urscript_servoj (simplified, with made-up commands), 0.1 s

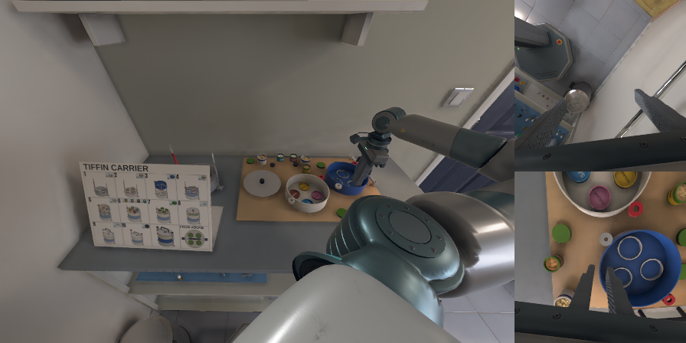R joints 92 124 -93 113 -92 89 -50, 184 -710 969, 0 0 -100, 63 -78 0, 22. L joints 61 127 -40 129 120 -99 12, 197 553 1194, 0 0 -100, 0 100 0, 128. Torso joints 730. Base. Head -45 41. Camera 110 -60 1463, 53 -53 -66, -70 -71 0
right: servoj([1.6103, 2.1584, -1.6305, 1.9646, -1.5979, 1.5563, -0.8730])
right: rq_move(211)
left: servoj([1.0704, 2.2228, -0.6895, 2.2491, 2.1014, -1.7275, 0.2032])
left: rq_move(0)
set_torso([0.730])
set_base([0.000, 0.000, 0.0000])
set_head([-0.7779, 0.7219])

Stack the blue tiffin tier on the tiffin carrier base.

right: servoj([1.6106, 2.1581, -1.6363, 1.9637, -1.6000, 1.5511, -0.8734])
set_base([0.000, 0.000, 0.0003])
